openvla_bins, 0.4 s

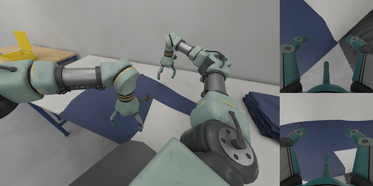R 188 -137 716, 0 75 66, 15 66 -74, 107, tips 0 -65 147, 52 30 147, -52 30 147. L -47 126 431, 0 75 66, 76 43 -49, 108, tips 0 64 147, 53 -31 147, -53 -30 147. Base. Head -41 41. Camera 490, 0 -75 -66

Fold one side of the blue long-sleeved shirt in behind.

126 138 142 128 128 128 138 128 136 128 119 123 128 138 122 128 132 142 135 128 128 128 140 128 120 128 119 134 128 137 133 128 128 128 128 128 128
